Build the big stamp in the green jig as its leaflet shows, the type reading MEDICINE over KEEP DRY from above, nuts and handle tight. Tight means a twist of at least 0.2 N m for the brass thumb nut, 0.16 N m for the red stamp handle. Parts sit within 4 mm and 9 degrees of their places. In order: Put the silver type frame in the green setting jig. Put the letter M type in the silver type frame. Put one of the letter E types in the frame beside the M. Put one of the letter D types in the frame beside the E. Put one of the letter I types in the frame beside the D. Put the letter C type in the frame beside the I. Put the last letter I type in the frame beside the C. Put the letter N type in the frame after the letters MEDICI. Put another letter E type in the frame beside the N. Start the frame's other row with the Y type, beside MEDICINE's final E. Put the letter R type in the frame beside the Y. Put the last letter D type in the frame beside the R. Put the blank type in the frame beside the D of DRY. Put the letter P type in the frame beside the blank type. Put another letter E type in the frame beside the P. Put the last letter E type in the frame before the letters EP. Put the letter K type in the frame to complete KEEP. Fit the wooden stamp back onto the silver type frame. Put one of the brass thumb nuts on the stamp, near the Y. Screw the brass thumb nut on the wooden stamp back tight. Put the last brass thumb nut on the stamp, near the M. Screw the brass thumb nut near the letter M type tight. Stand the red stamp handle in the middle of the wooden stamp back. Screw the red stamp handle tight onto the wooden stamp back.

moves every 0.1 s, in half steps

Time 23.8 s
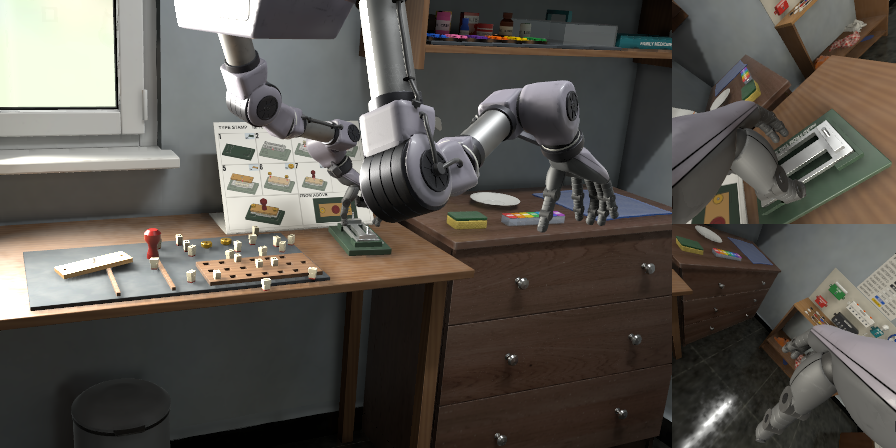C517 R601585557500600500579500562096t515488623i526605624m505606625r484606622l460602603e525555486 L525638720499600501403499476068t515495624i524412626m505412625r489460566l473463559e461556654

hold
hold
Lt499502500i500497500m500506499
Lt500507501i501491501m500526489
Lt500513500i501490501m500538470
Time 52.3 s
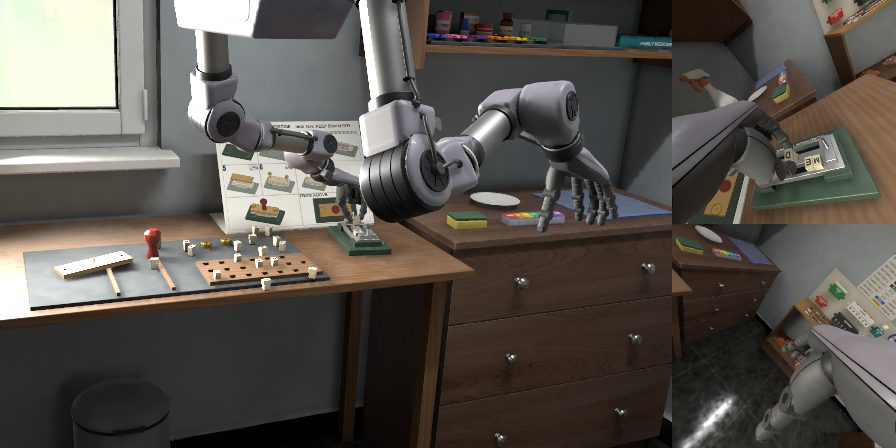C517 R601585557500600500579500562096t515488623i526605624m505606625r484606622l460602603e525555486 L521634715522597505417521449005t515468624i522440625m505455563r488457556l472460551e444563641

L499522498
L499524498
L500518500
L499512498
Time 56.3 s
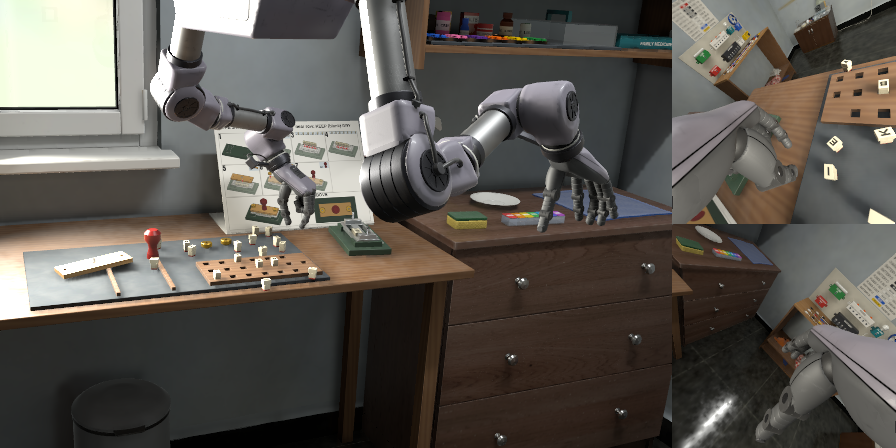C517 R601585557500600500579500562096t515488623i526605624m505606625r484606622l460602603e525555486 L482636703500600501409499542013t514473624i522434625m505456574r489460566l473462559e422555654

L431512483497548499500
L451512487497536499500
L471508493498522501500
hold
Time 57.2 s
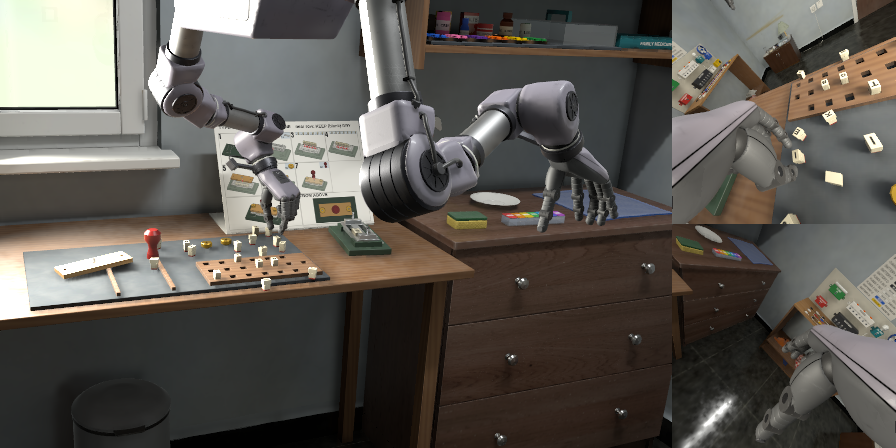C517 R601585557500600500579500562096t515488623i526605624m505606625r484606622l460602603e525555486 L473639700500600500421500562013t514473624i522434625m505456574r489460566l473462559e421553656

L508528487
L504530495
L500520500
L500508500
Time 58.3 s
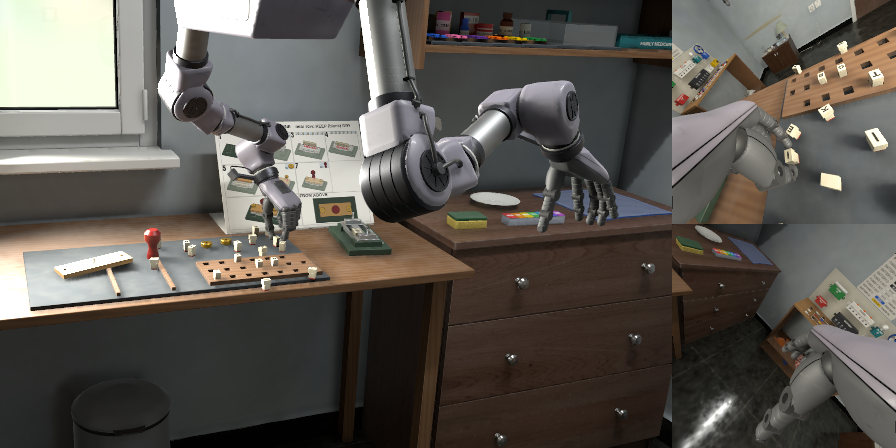C517 R601585557500600500579500562096t515488623i526605624m505606625r484606622l460602603e525555486 L474645699500600500422500562013t514473624i522434625m505456574r489460566l473462559e426555655

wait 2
Lt501498500i500502500
Lt501495500i500505500
hold
Lt500496500i500505500
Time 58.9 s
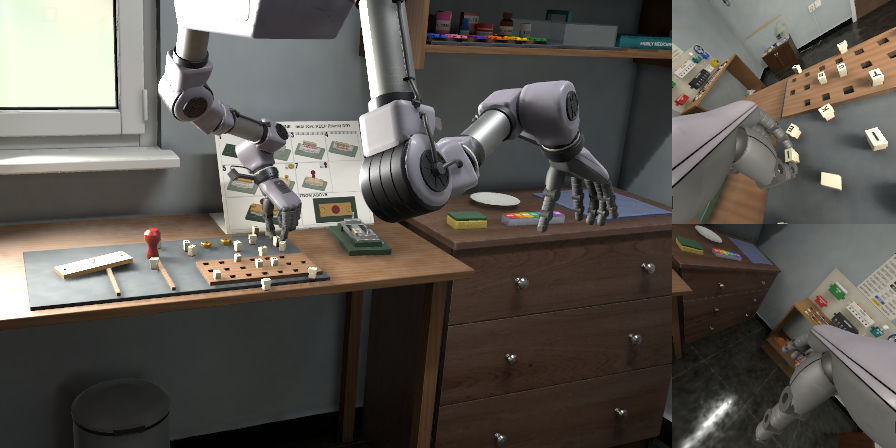C517 R601585557500600500579500562096t515488623i526605624m505606625r484606622l460602603e525555486 L474645699500600500422500562007t515470624i522438626m505456574r489460566l473462559e426555656

Lt500496500i500505500
Lt500498499i500503499
Lt501494498i500506497m500500498r500500498l500500499
Lt501490497i499510496m500500497r500500497l500500497
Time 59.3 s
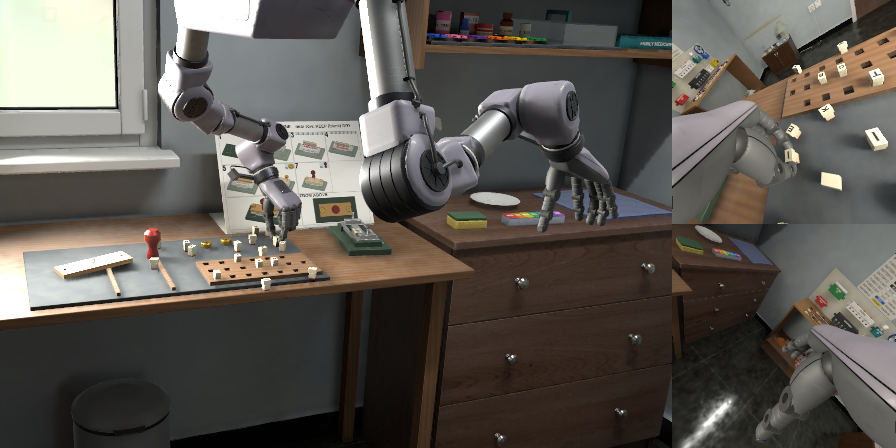C517 R601585557500600500579500562096t515488623i526605624m505606625r484606622l460602603e525555486 L474645699500600500422500562006t515469624i522440625m505456574r489460566l473462559e426555656

L500498500t501489497m500500497r500500497
L502486499i499510497m500500497r500500497l500500498
L509474503499494498500m500500497r500500497l500500498
L532470515496474498500m500500497r500500497l500500498
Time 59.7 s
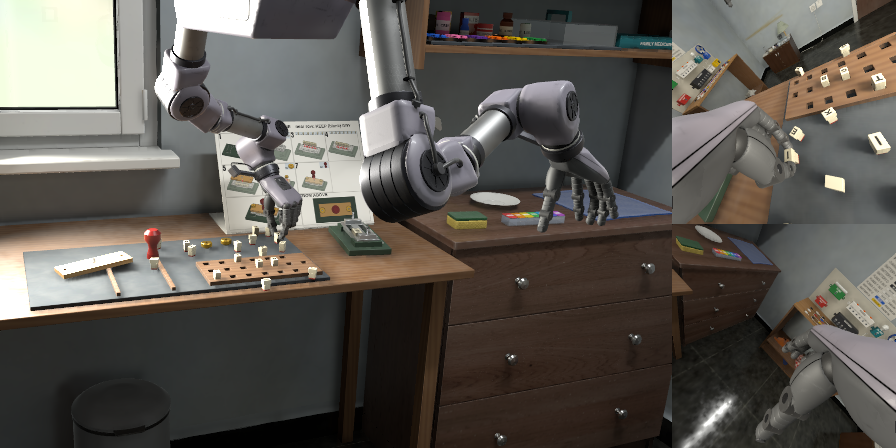C517 R601585557500600500579500562096t515488623i526605624m505606625r484606622l460602603e525555486 L475642699500600500421500562004t514468624i522440625m505456570r489460562l473462556e423554655

L558472526494454494500t503490497m500500497r500500497l500500498
L573476531493444493500
L579478532493440490500m500500497r500499497l500499498
L579480532495440489500
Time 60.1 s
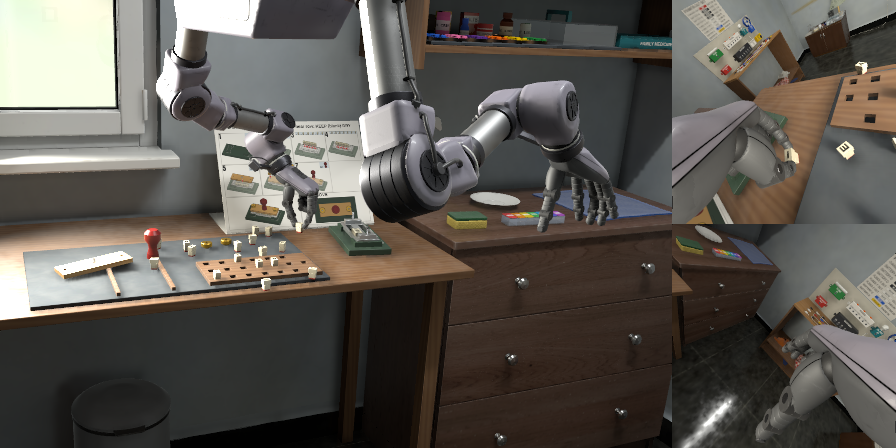C517 R601585557500600500579500562096t515488623i526605624m505606625r484606622l460602603e525555486 L490636705506600496404507526004t515468624i522440625m505456566r489460558l473462554e425555655

L580484534497438488500m500500497l500499498
L581488533497438488500m500499498r500499499
L577492531500440488500
L577496531502440489500m500499499r500498499l500499499
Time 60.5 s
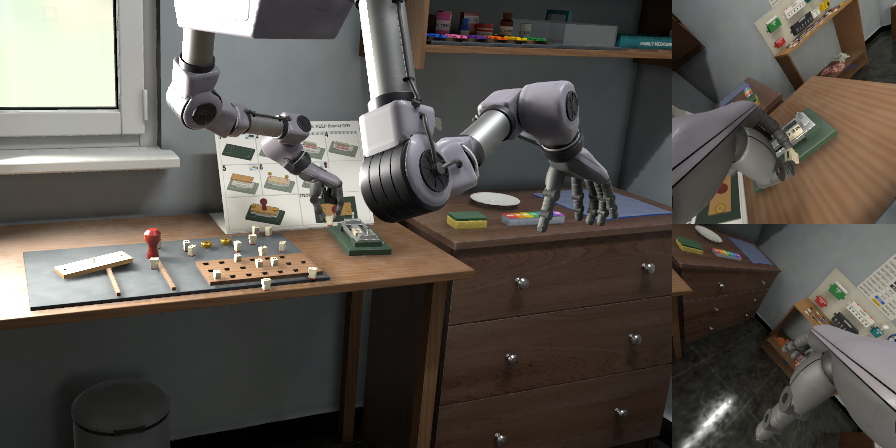C517 R601585557500600500579500562096t515488623i526605624m505606625r484606622l460602603e525555486 L507633713516599498403515480005t515468624i522440625m505456563r488458556l473461552e432559650

L570500526502446489500
L556502520502458492500
L535504513504472495500
L517504508503484498500
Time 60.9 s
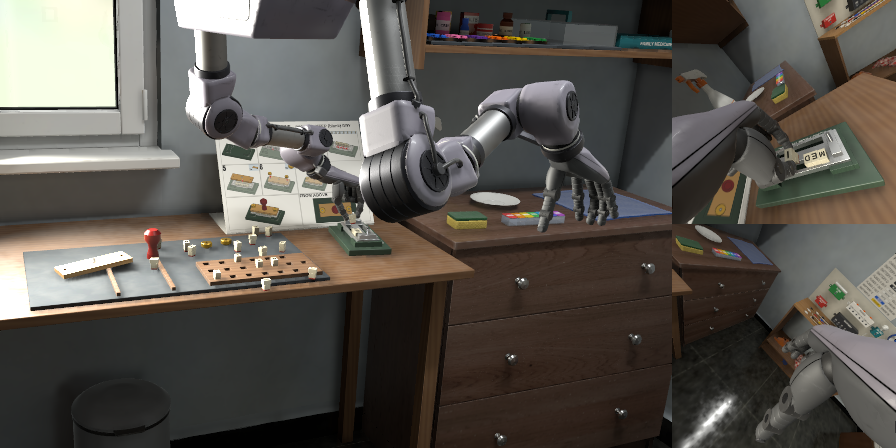C517 R601585557500600500579500562096t515488623i526605624m505606625r484606622l460602603e525555486 L519633718522597504416521451005t515468624i522440625m505455563r488457556l472460551e443562645

hold
hold
hold
L500512500
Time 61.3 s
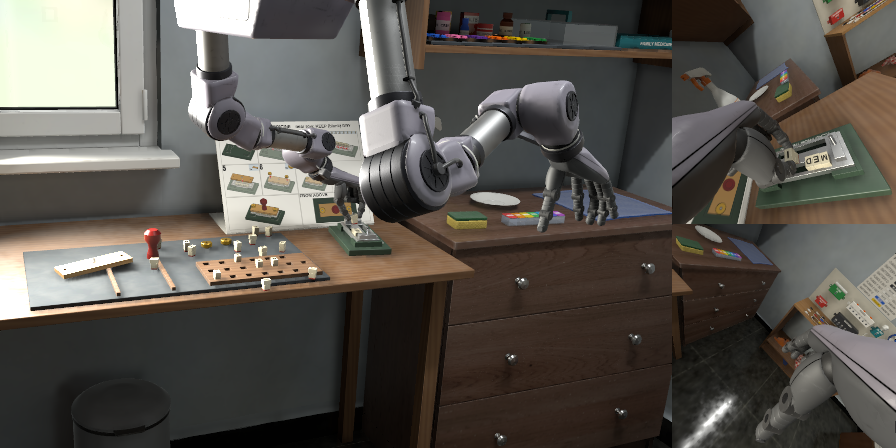C517 R601585557500600500579500562096t515488623i526605624m505606625r484606622l460602603e525555486 L520634718522597505417522449005t515468624i522440625m505455563r488457556l472460551e444562644

L501522502
L501522502
L500518500
L499512498
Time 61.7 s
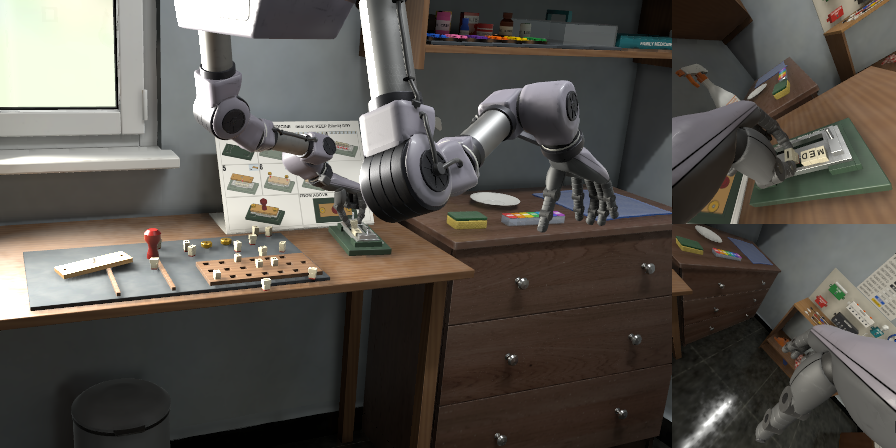C517 R601585557500600500579500562096t515488623i526605624m505606625r484606622l460602603e525555486 L520638718522597506417522449005t515468624i522440625m505455563r488457556l472460551e446562645

L497506499501500502500
L497502499501500504500
L497502499498500508500
L504504502494500520500
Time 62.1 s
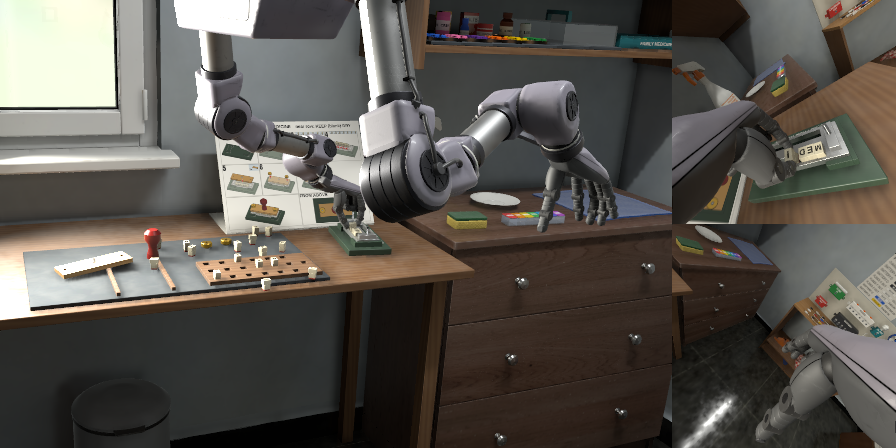C517 R601585557500600500579500562096t515488623i526605624m505606625r484606622l460602603e525555486 L519639718519598505416519449005t515468624i522440625m505455563r488457556l472460551e447562645

L509506503491500530500
L512506500493500526500
L509504496497500517500
L506504494499500510500
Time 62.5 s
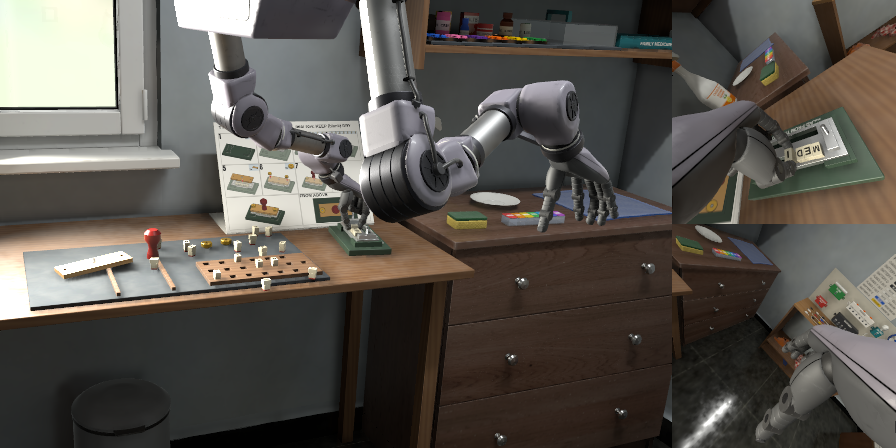C517 R601585557500600500579500562096t515488623i526605624m505606625r484606622l460602603e525555486 L521640718501600500414501449005t515468624i522440625m505455563r488457556l472460551e456561646

L503502493
hold
hold
hold
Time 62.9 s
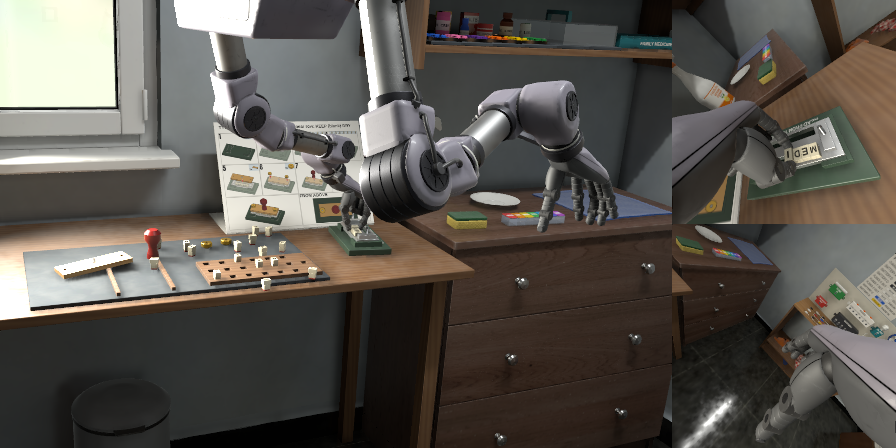C517 R601585557500600500579500562096t515488623i526605624m505606625r484606622l460602603e525555486 L521640717500600500414500449005t515468624i522440625m505455563r488457556l472460551e456561645

Lt501495499i499506498
Lt500499500i500500501
L500498500t500501500i500499500
hold
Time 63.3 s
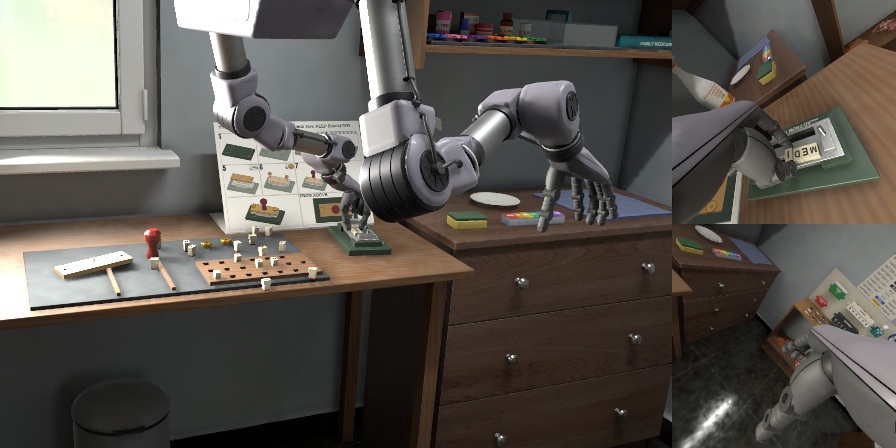C517 R601585557500600500579500562096t515488623i526605624m505606625r484606622l460602603e525555486 L521640717500600500414500449007t515469624i522439626m505455563r488457556l472460551e456561645

L500500500t500501500i500499499
Lt500501500
Lt500502500i500498500
hold
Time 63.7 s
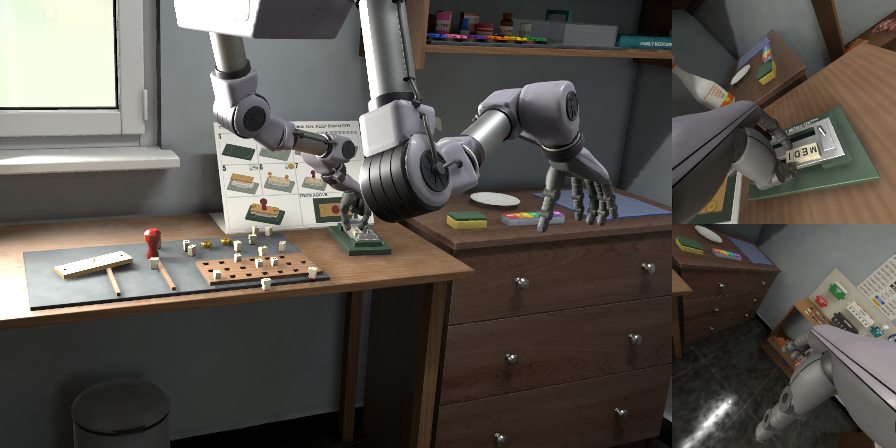C517 R601585557500600500579500562096t515488623i526605624m505606625r484606622l460602603e525555486 L521640717500600500414500449010t515471624i522437626m505455563r488457556l472460551e456561645

Li500498500m500501503r500501503l500501502
Lm500501506r500501505l500501504
L499492498r500501505l500501504
L494480499500502500500m500500506r500501505l500501505
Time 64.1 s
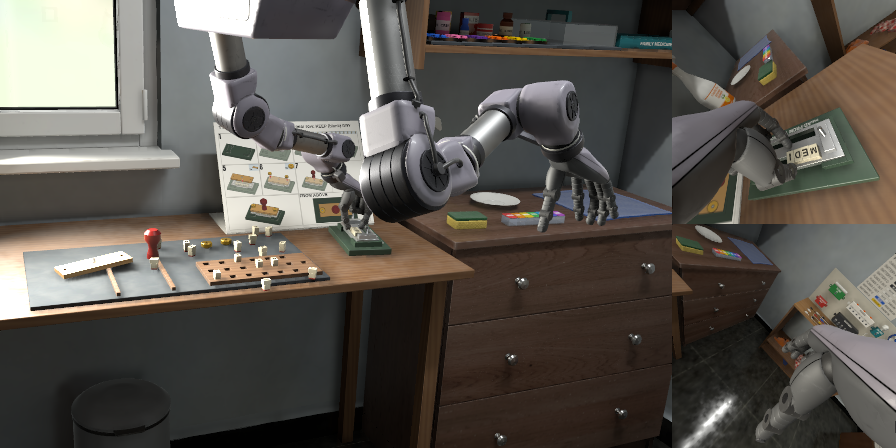C517 R601585557500600500579500562096t515488623i526605624m505606625r484606622l460602603e525555486 L521639717500600500414500449010t515471624i522436625m505456568r488458561l473461555e456561645

L470474494500516500500m500500506r500501505l500501504
L434478483500536500500r500501504l500501503
L401484474498554501500l500500502
L389490470497564499500m500500501r500501501l500500501
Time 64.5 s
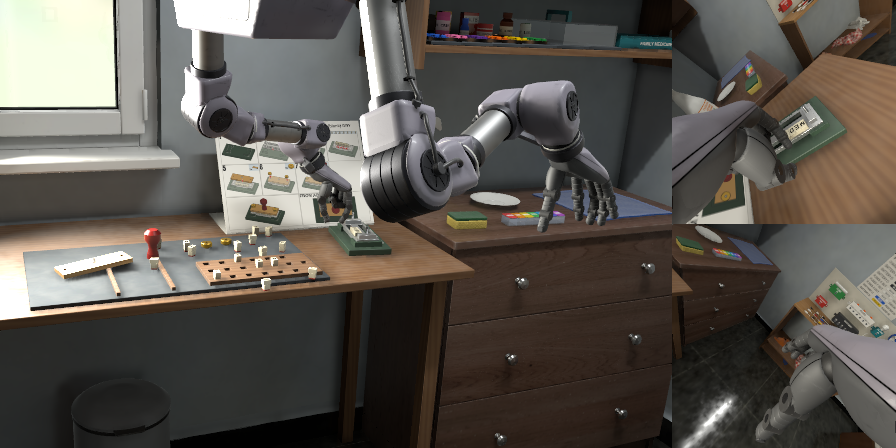C517 R601585557500600500579500562096t515488623i526605624m505606625r484606622l460602603e525555486 L505635713499600501403499477010t515471624i522435625m505456574r489460565l473462559e440561646

L387492469499566498500
L387492469499566498500
L383496467497568499500
L384496469497568499500
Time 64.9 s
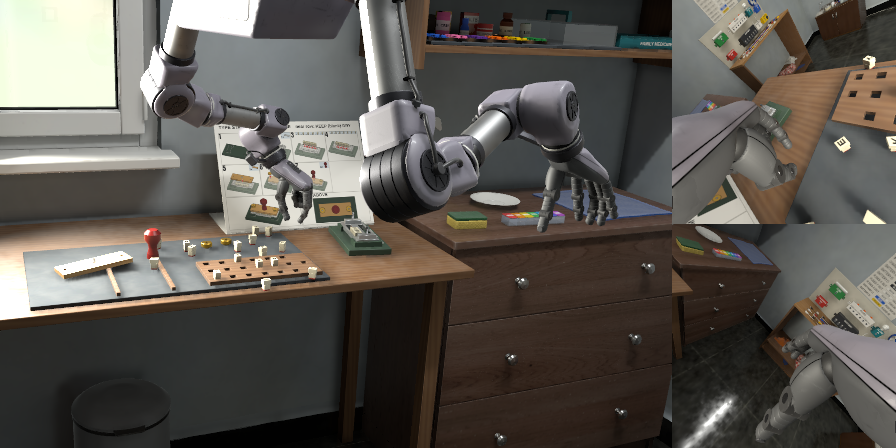C517 R601585557500600500579500562096t515488623i526605624m505606625r484606622l460602603e525555486 L480633705500600502404499527010t515471624i522435625m505456574r489460566l473462559e417554653

L384498469497568499500
L384500469497566499500
L385502470498566501500
L382504470498566501500
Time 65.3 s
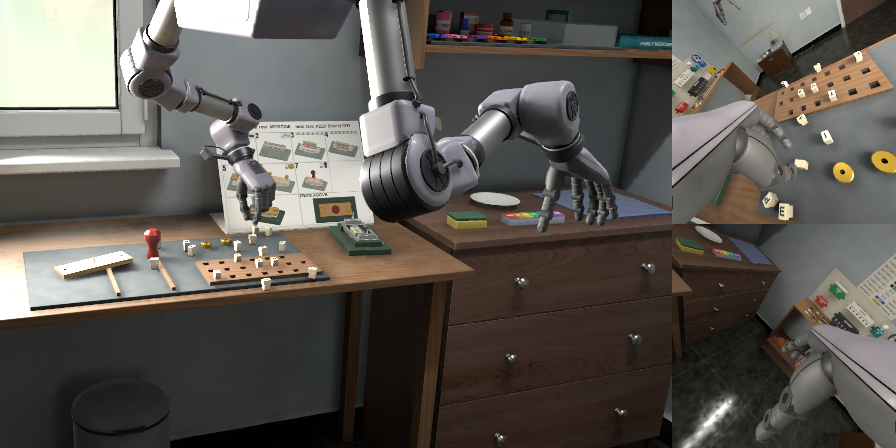C517 R601585557500600500579500562096t515488623i526605624m505606625r484606622l460602603e525555486 L458633699501600501425499566010t515471624i522435625m505456574r489460566l473462559e405545658

L384506469497566502500
L381508468497568502500
L384508469498566501500
L381510468498568501500
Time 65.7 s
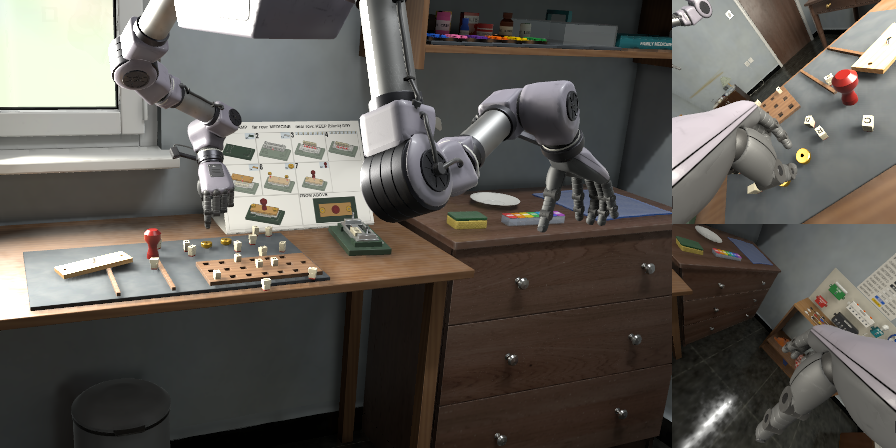C517 R601585557500600500579500562096t515488623i526605624m505606625r484606622l460602603e525555486 L429635691501600500472500596010t515471624i522435625m505456574r489460566l473462559e398540658

L387512469499566503500
L395512471501560502500
L407510475500552500500
L430508481498538501500
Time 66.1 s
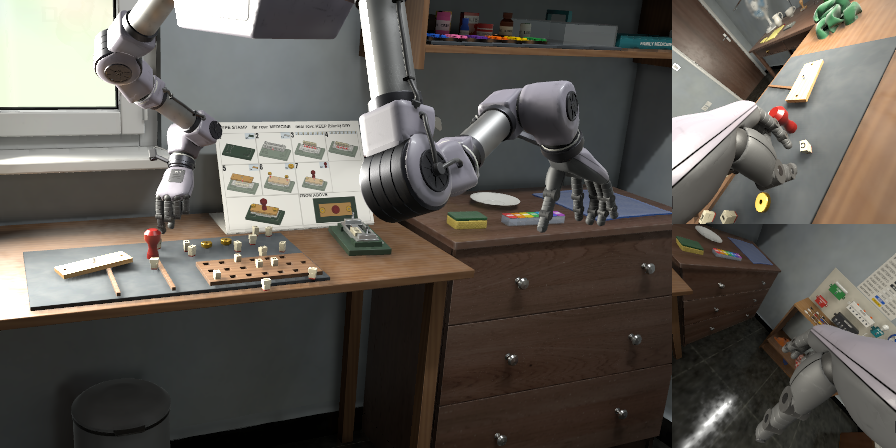C517 R600585557500600500579500562096t515488623i526605624m505606625r484606622l460602603e525555486 L408637685501600500513500599010t515471624i522435625m505456574r489460566l473462559e392538653

L460506490499524503500
hold
L496500498
hold
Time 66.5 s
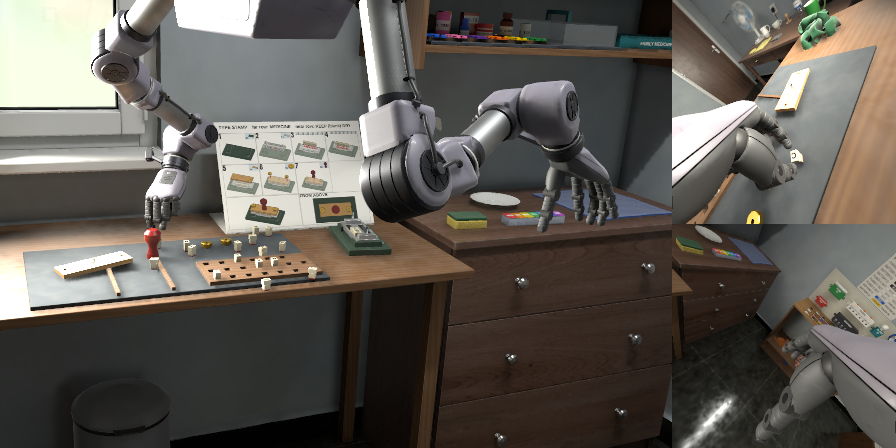C517 R601585557500600500579500562096t515488623i526605624m505606625r484606622l460602603e525555486 L405638684500600500520500598010t515471624i522435625m505456574r489460566l473462559e390538652

L500500500
L501506497500502500500
L498518489
L498526487500502500500
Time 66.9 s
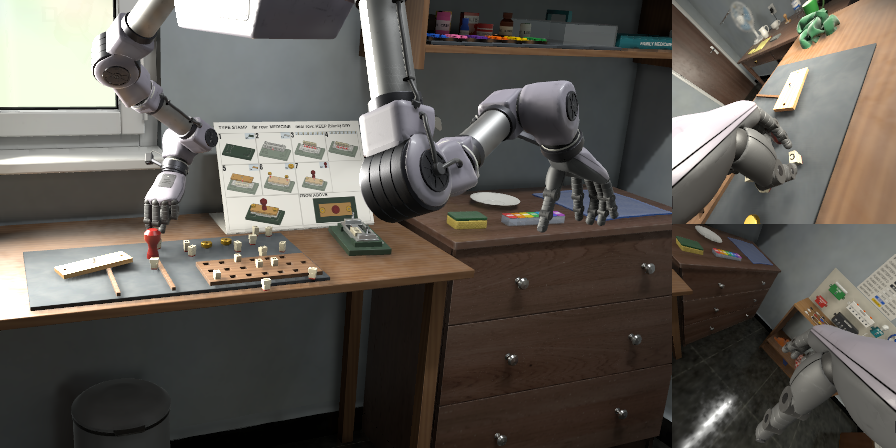C517 R601585557500600500579500562096t515488623i526605624m505606625r484606622l460602603e525555486 L404640683500600500521500598010t515471624i522435625m505456574r489460566l473462559e391539651

L500530493
L502524499
hold
hold
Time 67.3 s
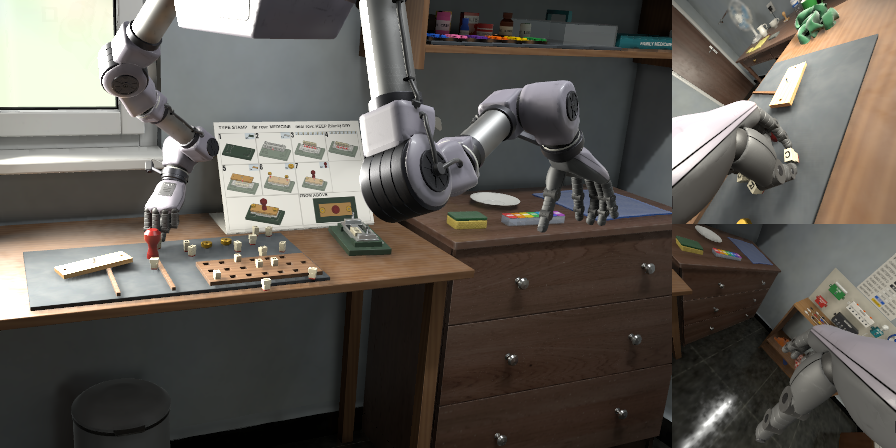C517 R601585557500600500579500562096t515488623i526605624m505606625r484606622l460602603e525555486 L405644682500600500521500598010t515471624i522435625m505456574r489460566l473462559e395543649

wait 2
Li500501500
Lt501496500i500505500
hold
Li499505500
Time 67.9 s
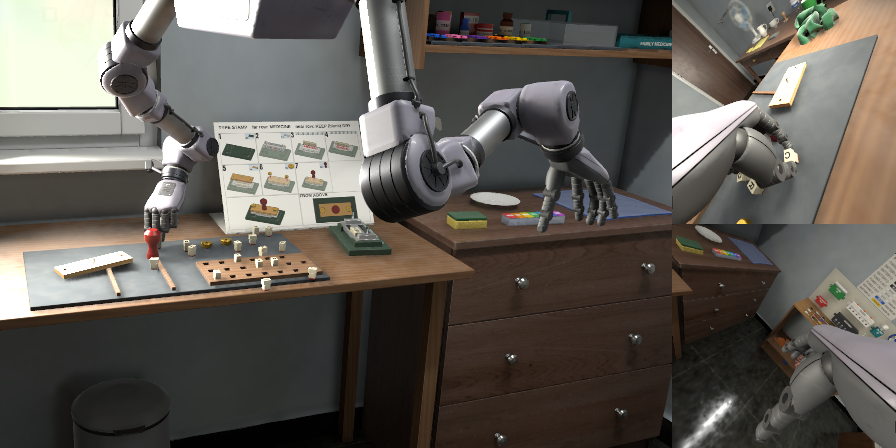C517 R601585557500600500579500562096t515488623i526605624m505606625r484606622l460602603e525555486 L405644682500600500522500598006t515469624i522439626m505456574r489460566l473462559e395543649

Lt500501500i500502499
Lt500496499i499506498m500500499r500500499l500500499
Lt501491497i499509496m500500497r500500497l500500497
Lt501488497i499509497
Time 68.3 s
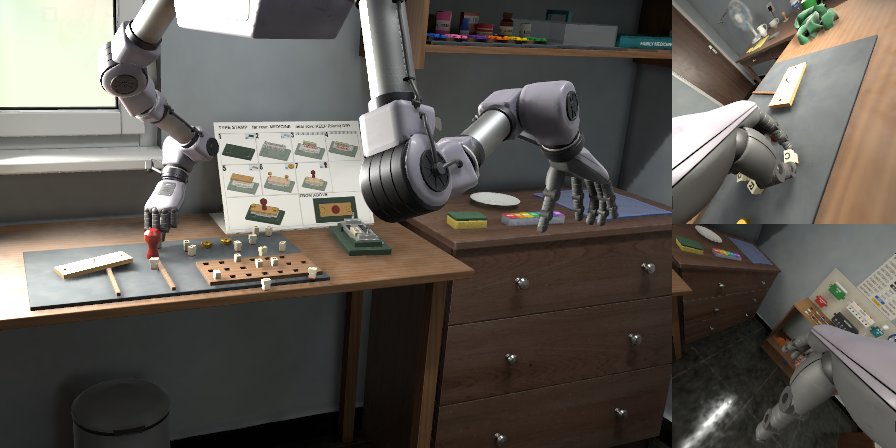C517 R601585557500600500579500562096t515488623i526605624m505606625r484606622l460602603e525555486 L405644682500600500522500598005t514469624i522441625m505456572r489460564l473462557e395543649

L500498500i499509497m500500497r500500497l500500498
L500486500m500500497r500500497l500500498
L507474503500496500500i499510497m500500497l500500498
L538470514498478501500m500500497r500500497l500500498
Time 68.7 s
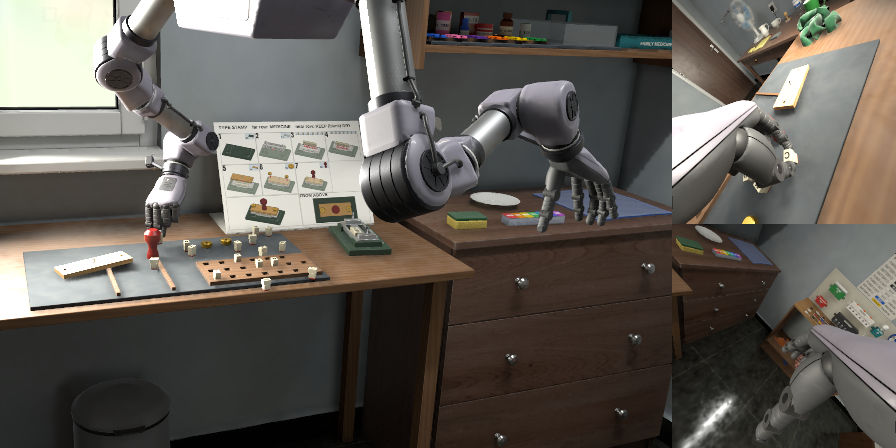C517 R600585557500600500579500562096t515488623i526605624m505606625r484606622l460602603e525555486 L406640683500600500518500598004t514467624i522440625m505456568r489460560l473462555e392541650

L574472526496458501500
L597476535494444502500t503491497m500500497r500499497l500499498
L606478538494436502500
L611482537493434500500m500500497l500499498
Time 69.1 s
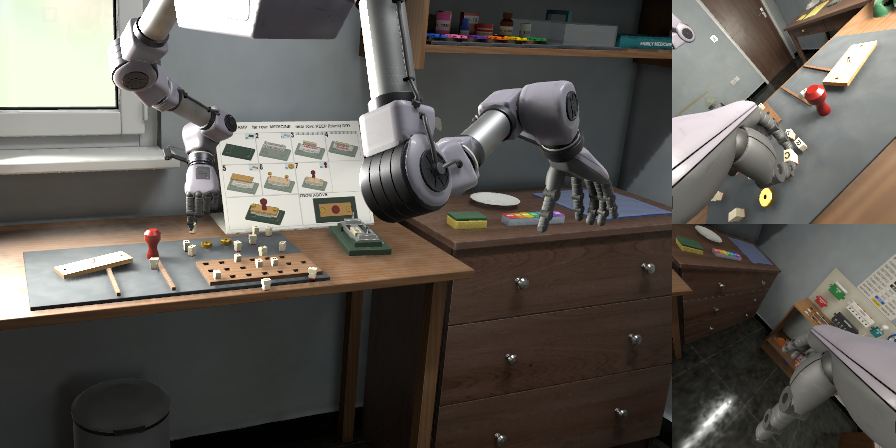C517 R601585557500600500579500562096t515488623i526605624m505606625r484606622l460602603e525555486 L427635690499600496475504597004t515468624i522440626m505456565r488459557l473461553e398541657

L616484539493434497500i499510496r500499499
L613486538493434497500
L613488538493432497500m500499499r500499499l500499499
L615492540495432496500
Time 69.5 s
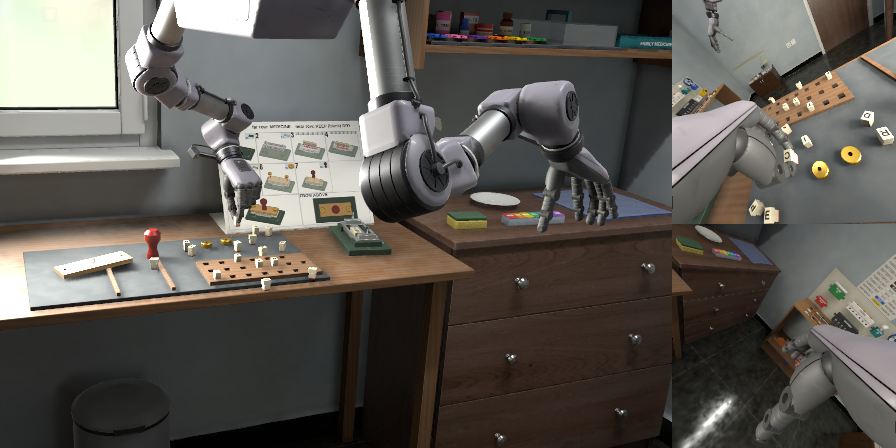C517 R601585557500600500579500562096t515488623i526605624m505606625r484606622l460602603e525555486 L453632699504600491432509572005t515468624i522441625m505456563r488458556l472460551e407544661

L615494537495432496500
L615496537497432495500
L616498539497430492500
L613502538497432492500
